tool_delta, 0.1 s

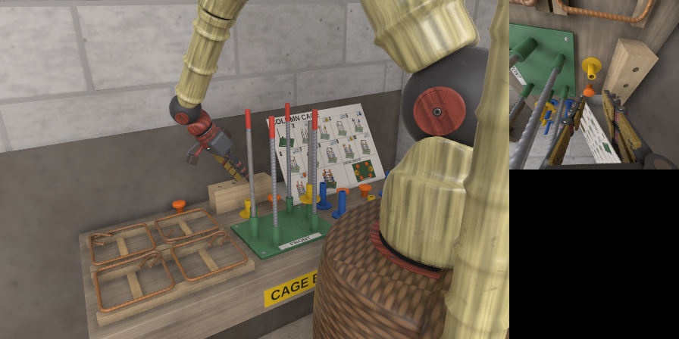R -56 380 987, 47 81 35, -61 0 79, 38. Base. Camera 518, -2 35 94, 100 5 0

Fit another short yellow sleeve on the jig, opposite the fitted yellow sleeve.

R523499533499501500500 B500500500
